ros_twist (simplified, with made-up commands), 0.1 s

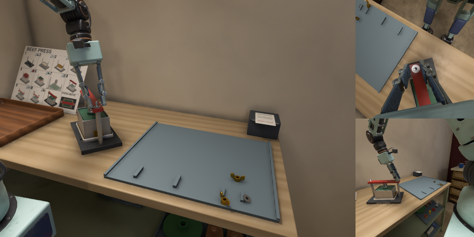R 479 7 180, -22 -28 -93, -66 75 -7, 31. Base. Camera -173 -371 440, 90 15 -40, 18 -98 5

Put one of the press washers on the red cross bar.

twist: {linear: {x: 0.000, y: 0.000, z: 0.000}, angular: {x: 0.00, y: 0.00, z: 0.00}}
gripper: {position: 0.032}
cmd_vel: {linear: {x: 0.000, y: 0.000}, angular: {z: 0.00}}
